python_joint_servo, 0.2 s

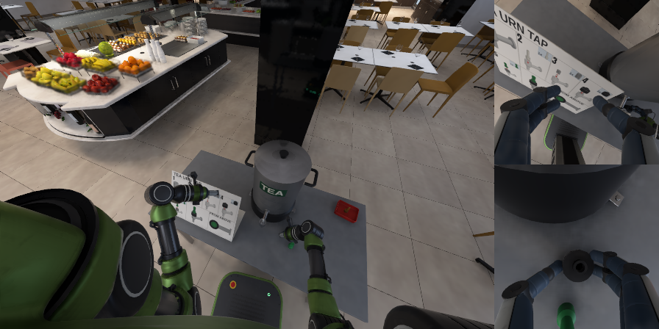R joints -1 -9 86 34 -78 46, 442 -152 23, 39 0 -92, 47 -86 20, 37, tips 0 -27 145, 12 27 147, -12 26 146. L joints 30 -14 140 57 -104 95, 408 261 340, 43 -6 -90, 26 -95 19, 47, tips 0 33 145, 12 -32 147, -12 -32 147. Torso joints 771. Base. Camera 106 17 991, 61 14 -78, 22 -98 0
right.servo_j([-0.025, -0.149, 1.493, 0.602, -1.367, 0.808])
right.gripper.move(0.037)
right.move_thumb(0.000, -0.027, 0.145)
right.move_index(0.012, 0.027, 0.147)
right.move_middle(-0.012, 0.026, 0.146)
left.servo_j([0.516, -0.253, 2.442, 0.997, -1.814, 1.656])
left.gripper.move(0.047)
left.move_thumb(0.000, 0.033, 0.145)
left.move_index(0.012, -0.032, 0.147)
left.move_middle(-0.012, -0.032, 0.147)
torso.move(0.771)
base.move(0.000, 0.000, 0.000)

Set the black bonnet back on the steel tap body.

right.servo_j([-0.028, -0.158, 1.531, 0.599, -1.388, 0.826])
right.gripper.move(0.022)
right.move_thumb(0.000, -0.011, 0.140)
right.move_index(0.012, 0.012, 0.143)
right.move_middle(-0.012, 0.013, 0.142)
left.move_thumb(0.000, 0.032, 0.146)
left.move_index(0.012, -0.031, 0.147)
